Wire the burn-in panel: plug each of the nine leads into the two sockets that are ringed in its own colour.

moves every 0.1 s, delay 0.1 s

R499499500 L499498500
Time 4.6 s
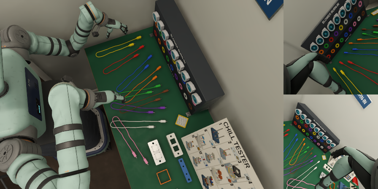C572 R473671299500600500597500526081t513490603i518589604m503590605e461634219 L470721404500600500403500474080t513510603i518411604m503411605e406737393

B501495500
B503482500
R500499496 B506467501
B508458501
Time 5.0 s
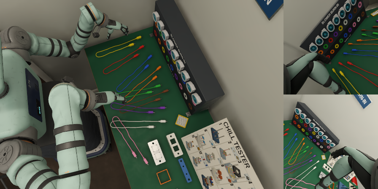C572 R474671297500600499597500526081t513490603i518589604m503590605e462634216 L471722402500600499403500474080t513510603i518411604m503411605e408737390

B508456501
B507462501
B505476501
hold
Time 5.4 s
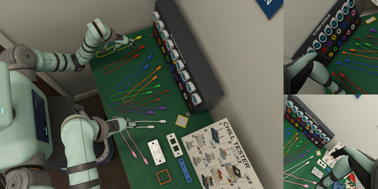C572 R485672276499600501596500526081t513490603i518589604m503590605e471635199 L481721381499600501403500474080t513510603i518411604m503410605e415737373

L494501510
hold
hold
hold
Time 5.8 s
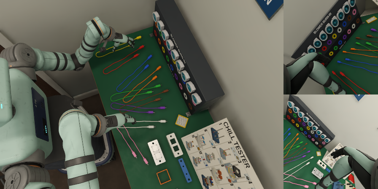C572 R483671280500600499596500527081t513490603i518589604m503590605e472634199 L479722385500600499403500474080t513510603i518411604m503410605e416737372

hold
hold
hold
hold
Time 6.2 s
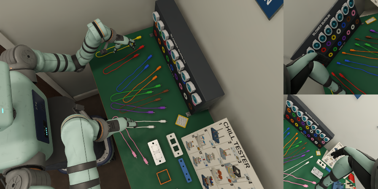C572 R484671277500600500596500526081t513490603i518589604m503590605e472634198 L480721383500600500403500474080t513510603i518411604m503410605e416737372

hold
L502497500503494497500
L507497500506488494500
L510500497506487491500
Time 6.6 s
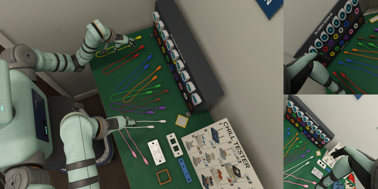C572 R484671278500600500596500526081t513490603i518589604m503590605e472634198 L481721384503600503405504468080t513510603i518411604m503410605e416737371

L512502495504489488500
L513503493503492484500
L514503491502495481500
L514503486500499479500
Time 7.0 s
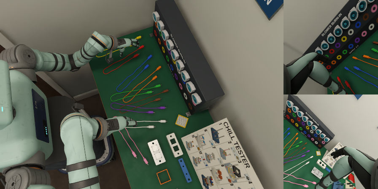C572 R484671278500600500596500526081t513490603i518589604m503590605e472634198 L489723381525596511416528454080t513510603i518411604m503410605e407740374

L514502481498502476500
L510499476497505474500e467507506
L505497472495509473500
L499495468492512472500
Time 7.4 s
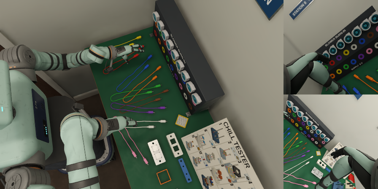C572 R484671278500600500596500526081t513490603i518589604m503590605e472634198 L494723372555583506427552457080t513510603i518411604m503410605e397743376

L493492465490513471500
L483486464488514470500
L475482466486515470500
L466479471483515470500
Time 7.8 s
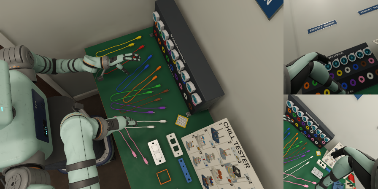C572 R484671278500600500596500526081t513490603i518589604m503590605e472634198 L490717356584551481446574459080t513510603i518411604m503410605e380747371

L458475477482514469500
L451473485481513468500
L445473492480511468500
L441473500481508469500
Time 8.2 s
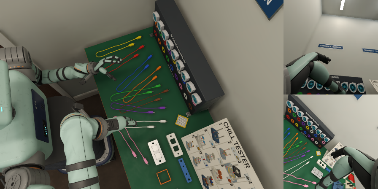C572 R484671278500600500596500526081t513490603i518589604m503590605e472634198 L471705346590500456474580446080t513510603i518411604m503410605e360749355

L439475506482506470500
L437479510483505471500e469487482
L438482512484503472500e470486500
L441486514485502474500e472485511
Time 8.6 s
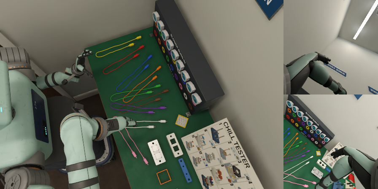C572 R484671278500600500596500526081t513490603i518589604m503590605e472634198 L443694348575451455502569428080t513510603i518411604m503410605e344744342

L448490514487501478500e478487507
L469494509492500487500
L490497503
hold
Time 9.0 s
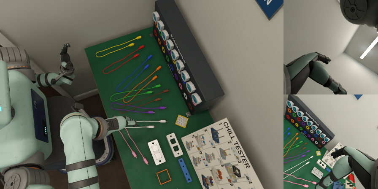C572 R483671278500600500596500526081t513490603i518589604m503590605e472635198 L425690353560428464517555418080t513510603i518411604m503410605e334738344

L500499501500500499500
L499499501
hold
hold
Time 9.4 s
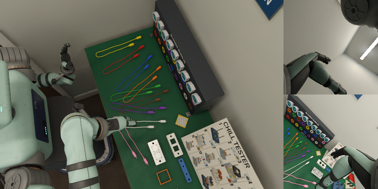C572 R484671278500600500596500526081t513490603i518589604m503590605e472635198 L425689353559428464517555418080t513510603i518411604m503410605e334739344

hold
L499498499
hold
L498498500
hold
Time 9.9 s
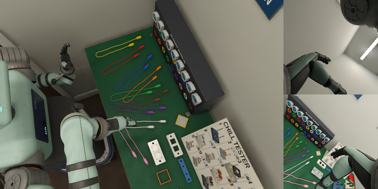C572 R484671278500600500596500526081t513490603i518589604m503590605e472635198 L425689353559428464517555418080t513510603i518411604m503410605e334739344

hold
hold
B500500503
B500501512
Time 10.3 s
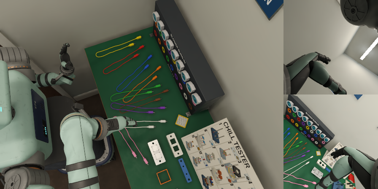C572 R484671278500600500596500526081t513490603i518589604m503590605e472634198 L425689353559428464517555418080t513510603i518411604m503410605e334739344

B500502524
B501502537
B501503548
B501504558
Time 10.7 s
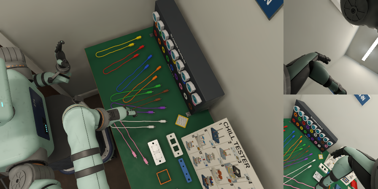C572 R484671288500600500594500535081t513490603i518589604m503590605e477635205 L418689357562428469524555420080t513510603i518411604m503410605e330739341

B500505565
B500505570
B501505572
B501505573
